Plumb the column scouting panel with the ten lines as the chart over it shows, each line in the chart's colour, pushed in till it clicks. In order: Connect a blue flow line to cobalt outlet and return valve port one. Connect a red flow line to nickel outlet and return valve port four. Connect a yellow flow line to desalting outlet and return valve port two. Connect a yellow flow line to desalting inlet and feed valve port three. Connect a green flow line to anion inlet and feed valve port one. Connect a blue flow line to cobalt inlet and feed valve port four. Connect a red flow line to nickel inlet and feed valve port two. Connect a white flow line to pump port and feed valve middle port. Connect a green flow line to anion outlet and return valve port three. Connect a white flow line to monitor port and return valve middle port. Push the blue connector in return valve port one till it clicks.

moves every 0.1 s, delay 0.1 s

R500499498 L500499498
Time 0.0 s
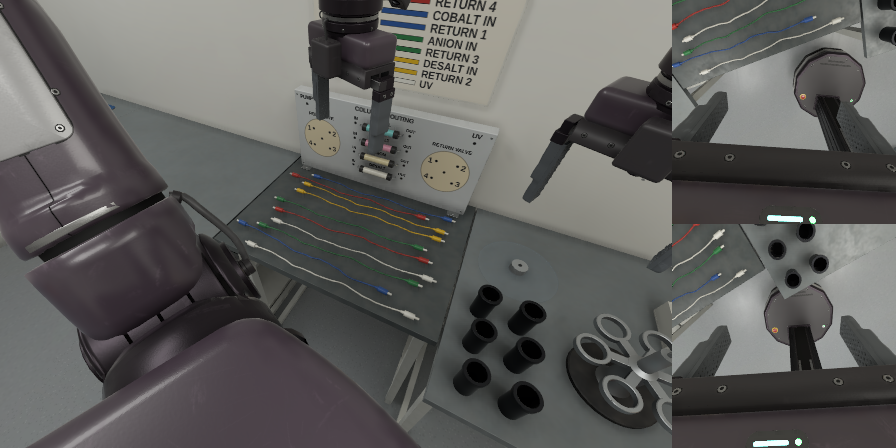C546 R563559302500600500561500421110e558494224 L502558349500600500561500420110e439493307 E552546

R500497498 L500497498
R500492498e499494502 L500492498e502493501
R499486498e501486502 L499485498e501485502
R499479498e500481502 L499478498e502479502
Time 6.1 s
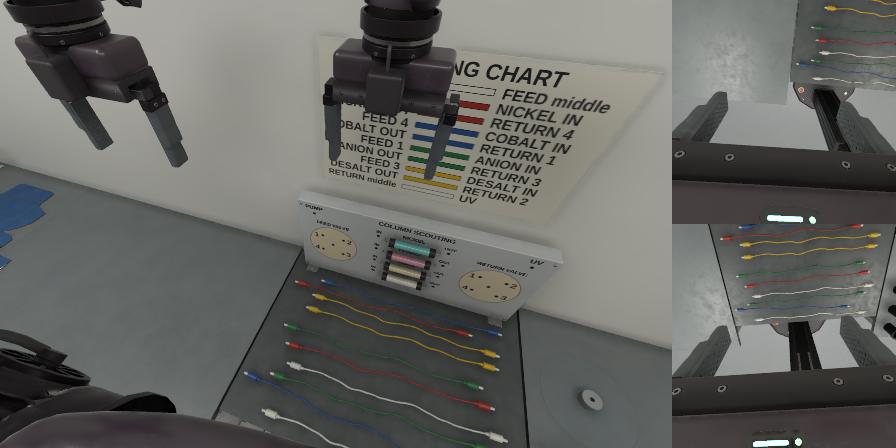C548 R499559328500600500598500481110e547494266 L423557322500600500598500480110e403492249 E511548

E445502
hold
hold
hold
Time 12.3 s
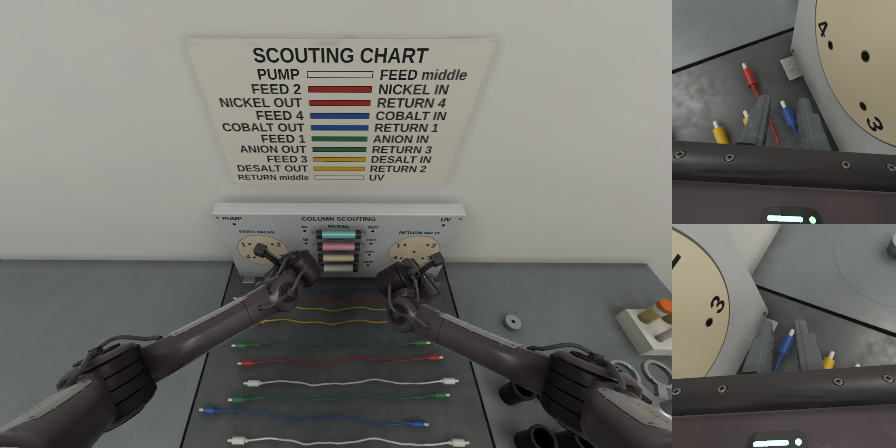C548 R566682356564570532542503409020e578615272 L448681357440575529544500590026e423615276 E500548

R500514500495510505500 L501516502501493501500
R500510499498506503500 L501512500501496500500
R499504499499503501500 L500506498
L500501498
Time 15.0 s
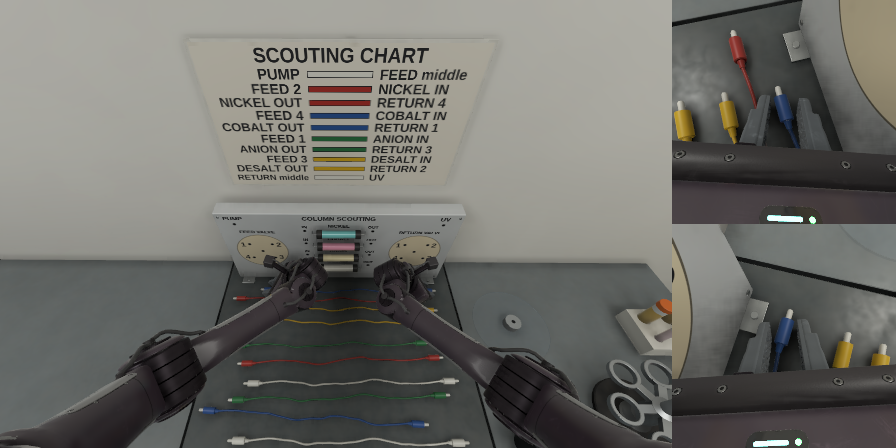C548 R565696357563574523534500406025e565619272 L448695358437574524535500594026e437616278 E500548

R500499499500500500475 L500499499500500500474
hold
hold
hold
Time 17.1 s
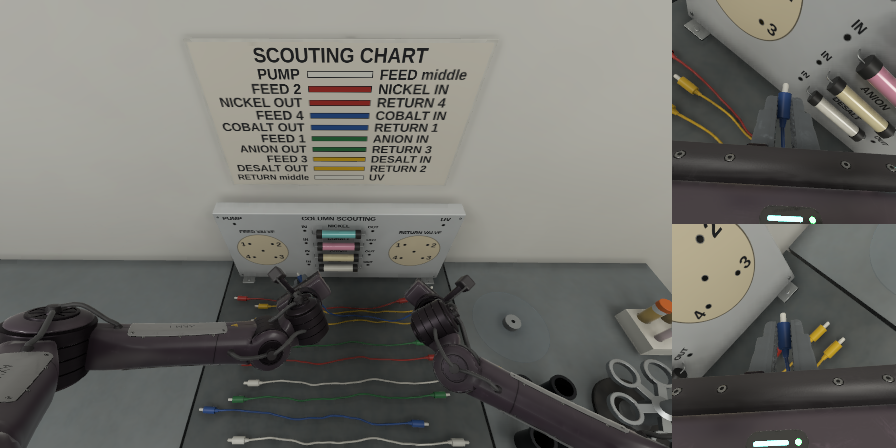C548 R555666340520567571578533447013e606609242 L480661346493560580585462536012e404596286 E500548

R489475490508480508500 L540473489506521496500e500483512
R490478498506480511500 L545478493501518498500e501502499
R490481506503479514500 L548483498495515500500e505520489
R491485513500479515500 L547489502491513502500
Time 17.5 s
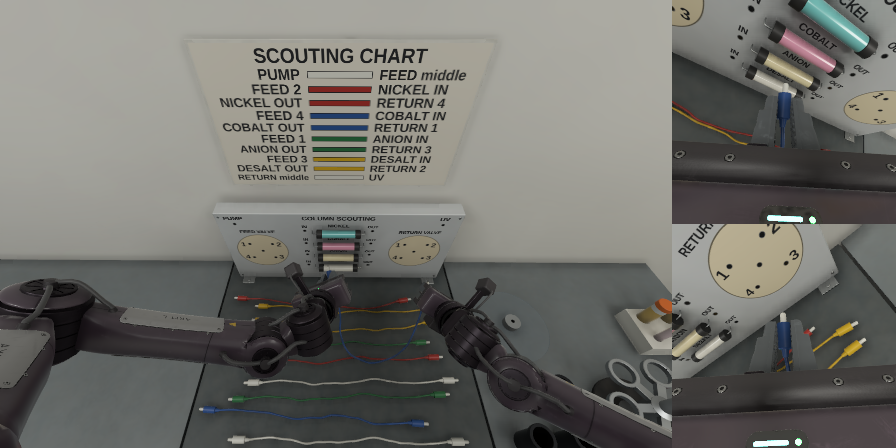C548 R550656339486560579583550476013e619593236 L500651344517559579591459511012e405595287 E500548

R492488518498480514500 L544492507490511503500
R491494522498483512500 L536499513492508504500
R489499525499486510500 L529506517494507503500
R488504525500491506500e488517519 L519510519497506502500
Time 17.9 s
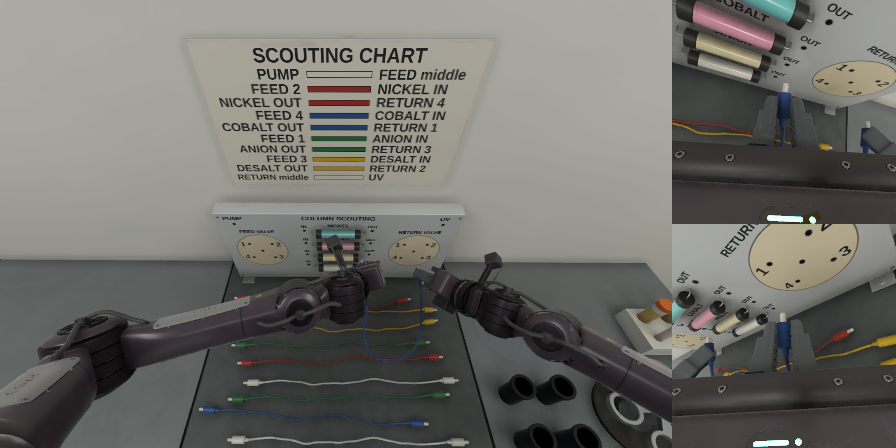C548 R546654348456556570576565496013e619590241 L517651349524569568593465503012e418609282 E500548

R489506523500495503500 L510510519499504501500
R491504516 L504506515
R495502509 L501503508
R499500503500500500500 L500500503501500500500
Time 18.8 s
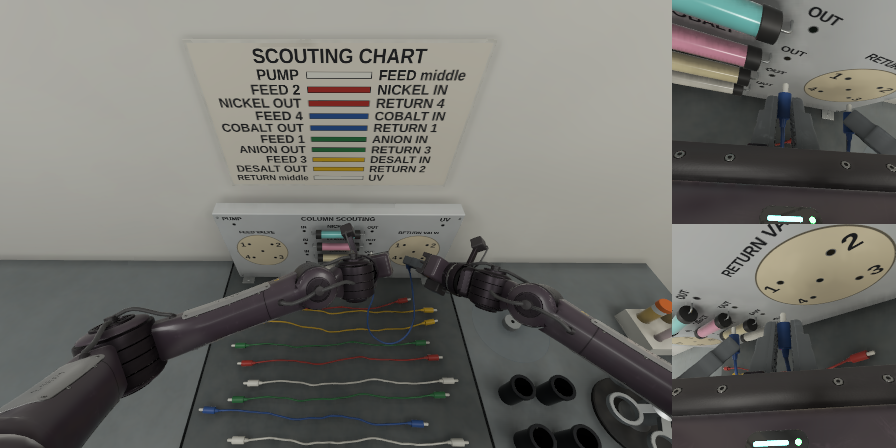C548 R543656356451555567574567500013e615596247 L520655356526570567594466499012e423609284 E500548

L498499499
hold
hold
hold
R499499502 L499499502499501500500
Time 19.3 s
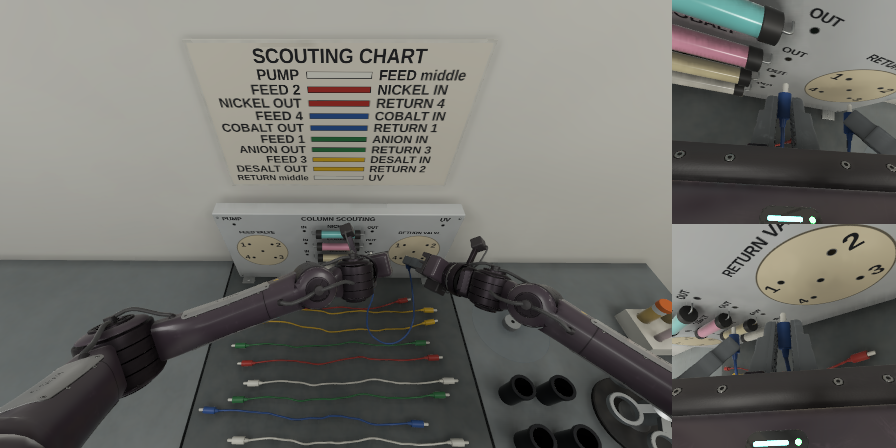C548 R543656356451555567574567500013e615596247 L520655356526570567594466500012e423609284 E500548

R499499506 L499499505498501500500
R499499510 L500499509497500500500
R500499513499500500500 L500499510497500500500
R500498513 L500499509
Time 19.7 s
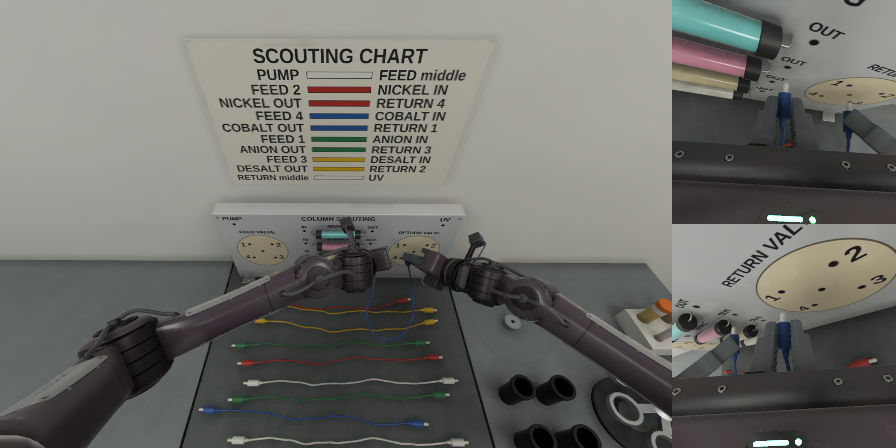C548 R543656360451555567574567499013e613598250 L520655360526572564594466500012e426610283 E500548

R499499510 L499500508
R499499508 L499499507
R499498506 L499498506e503496506
R500498504 L498498505
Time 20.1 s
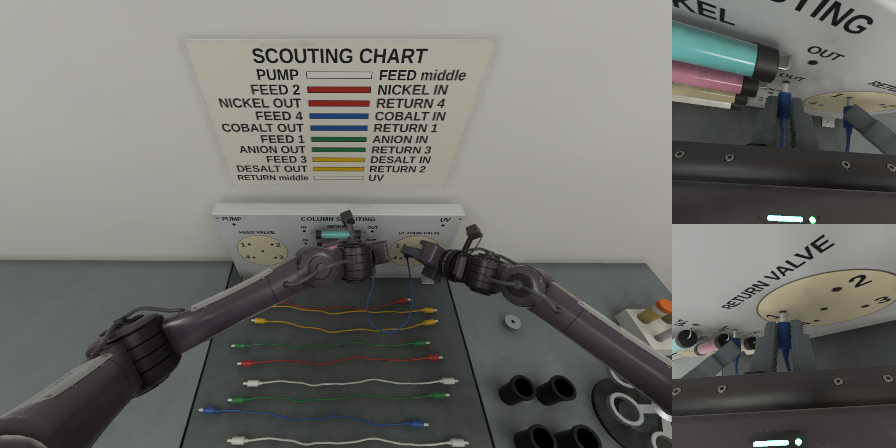C548 R543656365451556567574567499013e612599252 L521655363526572564594466500012e428609285 E500548

R500498503501501500500 L498499503
R500498502
hold
hold
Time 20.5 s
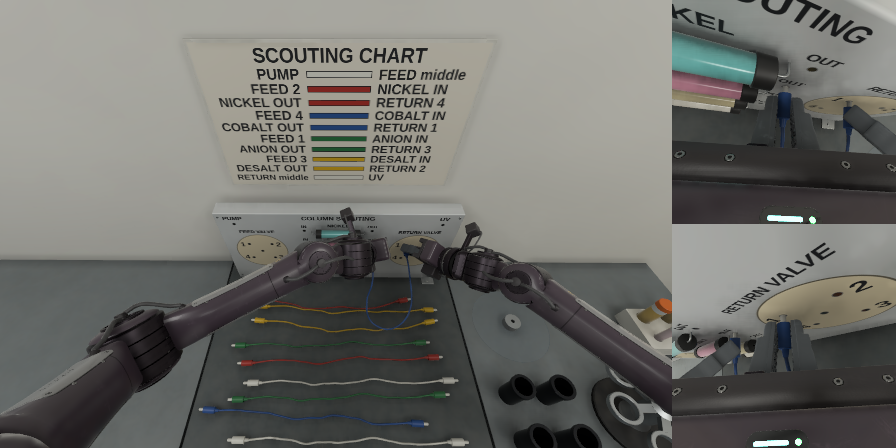C548 R543656365451556567574567499013e611599253 L521655365526573563594466500012e428609286 E500548

L499499501
hold
R500498503 L498499503
R500498507 L498499506
R500497510 L498498509
R501497511 L498498510
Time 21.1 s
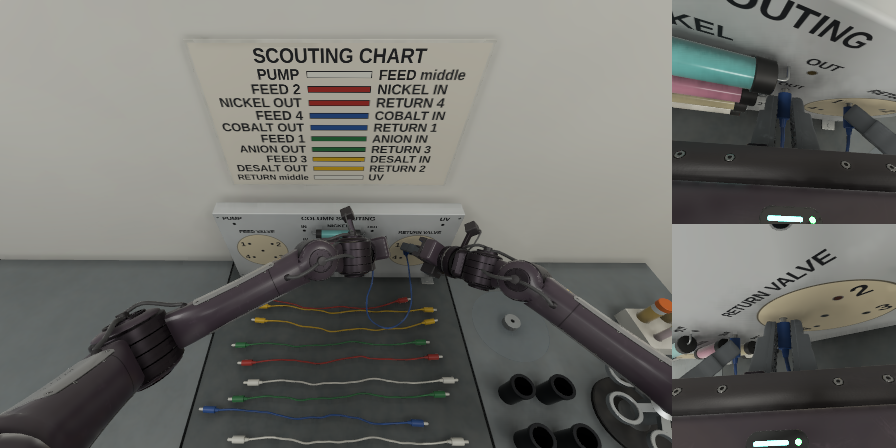C548 R543656367450556566574567499013e610600255 L520655366526573563594466500012e429609287 E500548

R501496514502502500500 L498498513501498499500
R501496516 L498498515
R501496515 L497498514
hold
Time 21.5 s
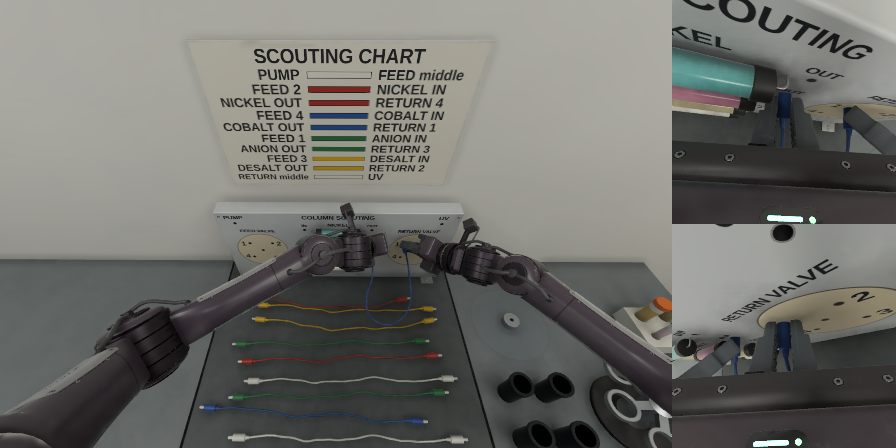C548 R543656370450556566574567499013e609601259 L521655369526573563594466500012e430609289 E500548

R501496512 L498498511
R501497507 L498498505502499499500
R500498503502501500500 L498499502
R499498501 L499499500
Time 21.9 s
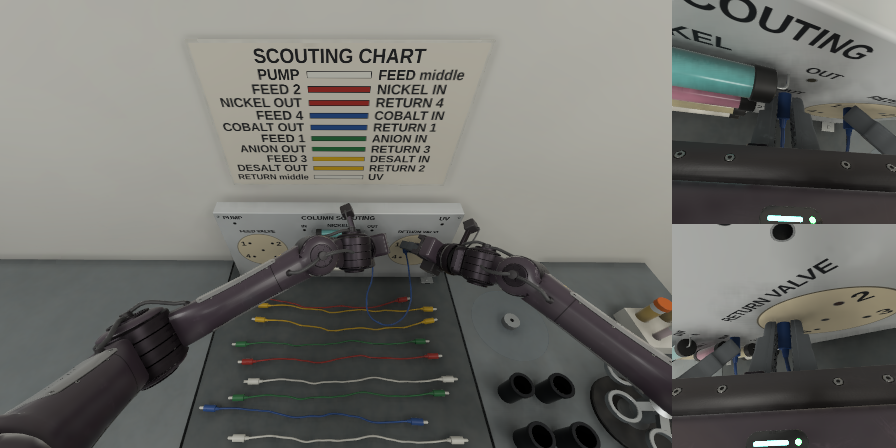C548 R543656368450556567574567499013e610600256 L521655367527573563594466500012e429609287 E500548

R499499500 L499499499501500500500
hold
hold
R499499499
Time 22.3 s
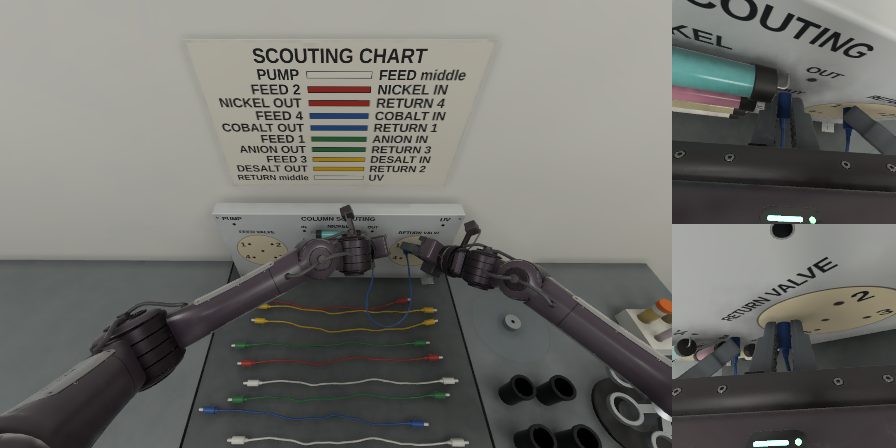C548 R543656367451555567574567499013e610600254 L521655366527573563594466500012e429609286 E500548

hold
hold
hold
R499499498500500500510 L498499499501500500510
R499499498500500500506 L499499499501500500506
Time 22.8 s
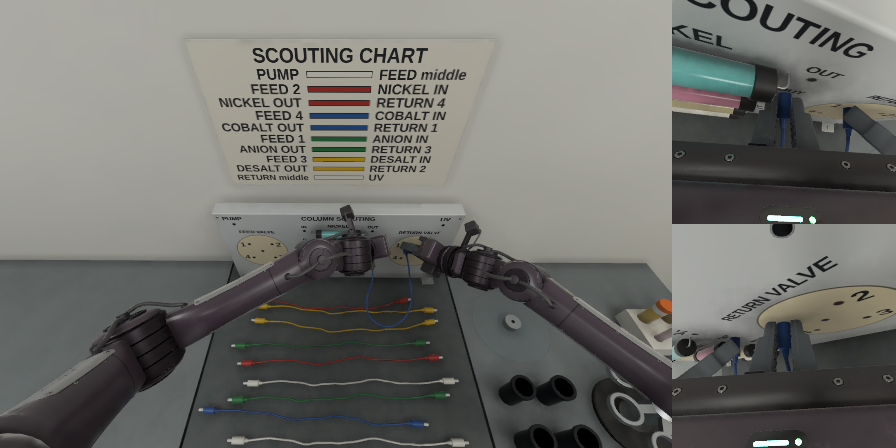C548 R543656367451555567574567499013e610600253 L521655366527572563594466500012e428609285 E500548

hold
hold
hold
hold
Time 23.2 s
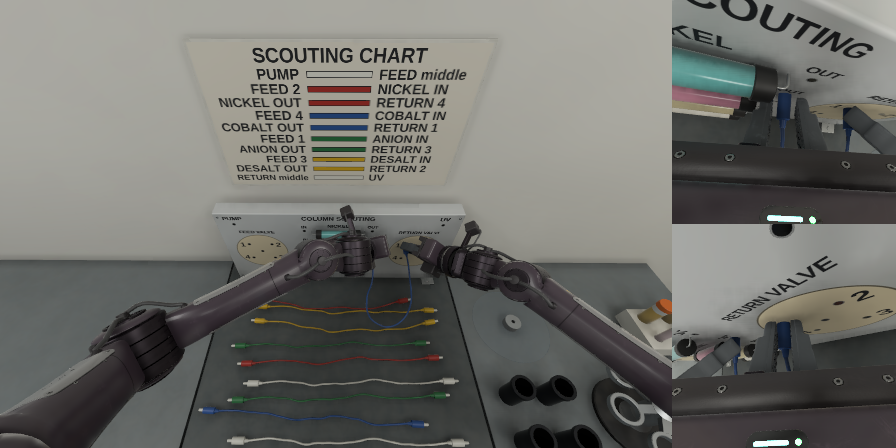C548 R543656366451555567574567499019e610600253 L521655366527572564594466500018e428609285 E500548

L498499498
R501496496 L497496494
R504493491 L496493489
R508490481499501499500 L491489483499498500500
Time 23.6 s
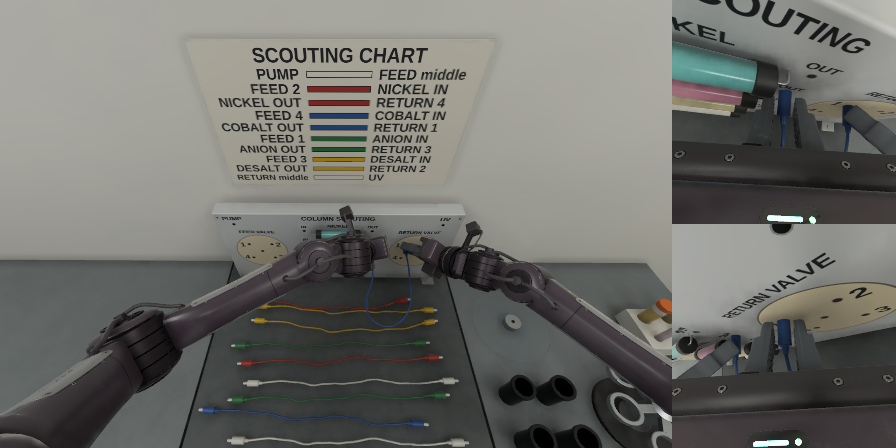C548 R544655365451555567574567499019e612599252 L520653364527572564594466499018e427609284 E500548

R511489471497503497500 L485487479499496501500
R514491464496508494500 L474493480499491502500
R515496460494512491500 L463501485498486503500
R515503457492516488500 L452511491497481504500
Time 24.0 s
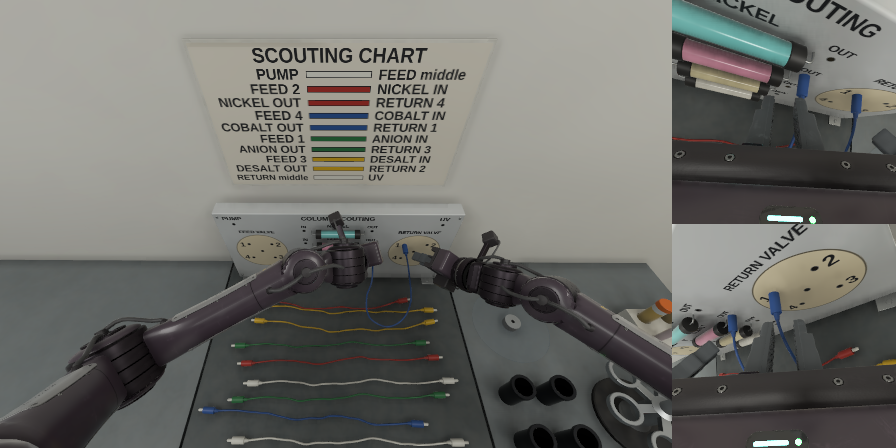C548 R550652351463563568579560486019e620589243 L509651356516574565594469513018e420612279 E500548

R515509454490519486500 L444519496497477505500
R516514451490521484500 L440522498497476506500
R518515449491521483500e500501494 L440522498496475506500
R517518451491521484500e495510497 L439522497496475506500
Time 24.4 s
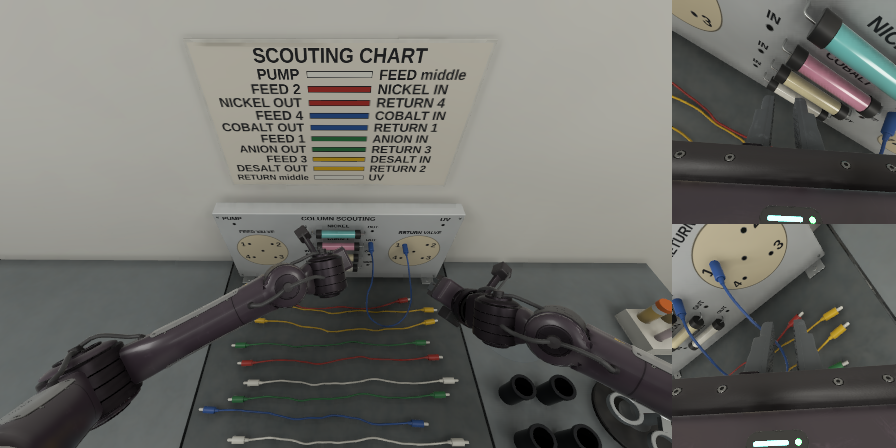C548 R558657329500577564581537455019e622585238 L484660356487578561585478547018e415613274 E500548

R514521457492522485500 L439521496497475506500
R509527466493524486500 L439520496497475505500
R506533476493525487500 L440520495496476505500
R503536486494525488500 L440520496496476506500
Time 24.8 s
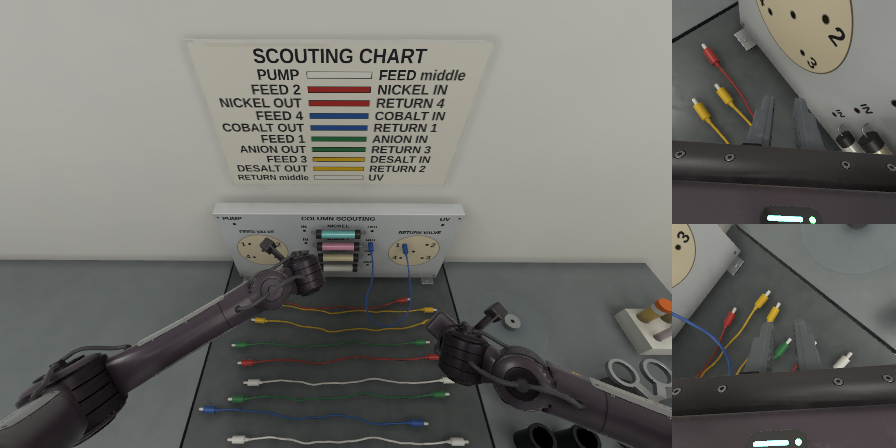C548 R563669315536580548565515425019e617595246 L457669354460579547563487576018e411614271 E500548

R500538491494525489500 L442519495497476506500
R499533501495522491500 L451517495497479505500
R499526511497518493500 L462515495498482504500
R500518526498514496500 L475514495498485503500
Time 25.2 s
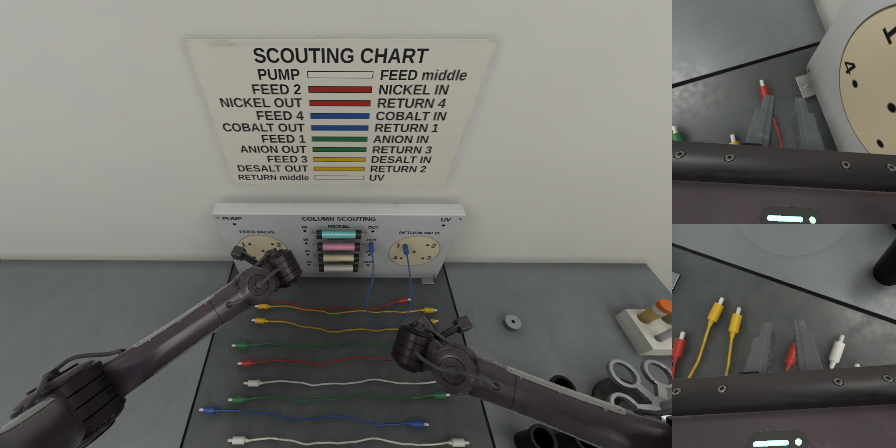C548 R564683315560576526538502407019e601610253 L436677352442577527536495593018e412615269 E500548

R501512539499511498500 L485512496498489503500
R497508543500508499500 L491511498499492503500
R491505543500506500500 L494510498499493502500
R482504538500505500500 L496508498499494501500
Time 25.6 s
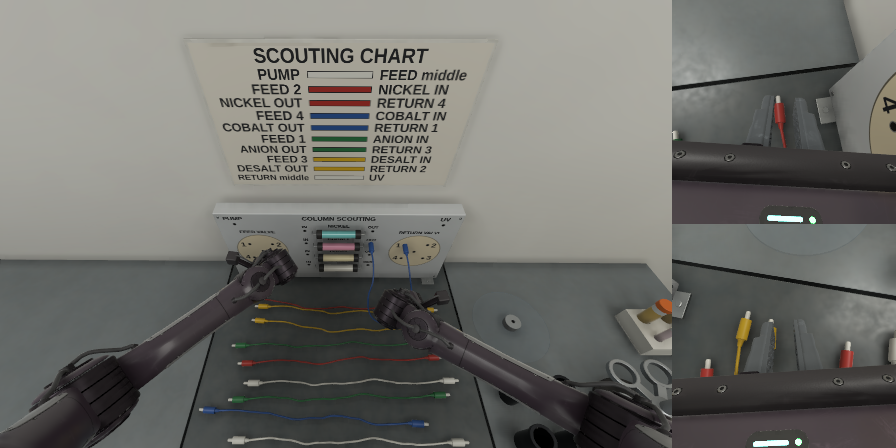C548 R562688333565575516524500403019e585617262 L431683351436575516522498598018e416615271 E500548

R474503532500504500500 L497506497500495501500
R470502526501502500500 L497505498500496501500
R471502522501502500500 L498504498500497501500
R478501515 L499502498500498500500
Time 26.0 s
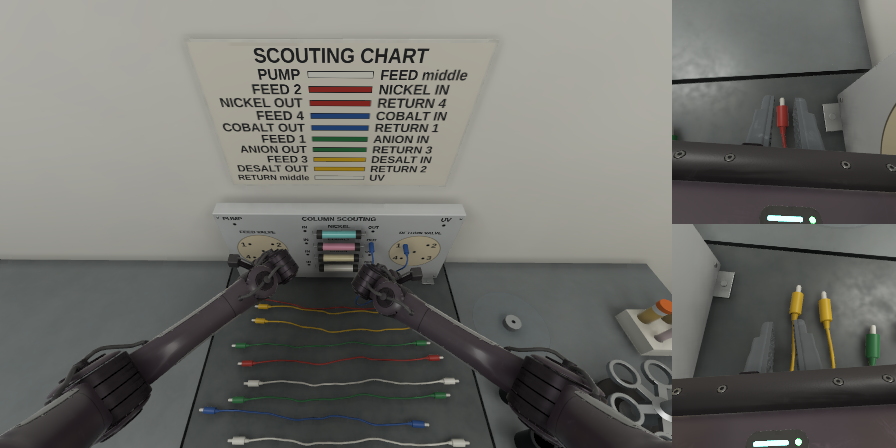C548 R550690346566574512519499402019e569617273 L430686351434574511515499599018e419616272 E500548

R485500509 L500501499500499500500
R493500504 L500500499
R498500501
hold
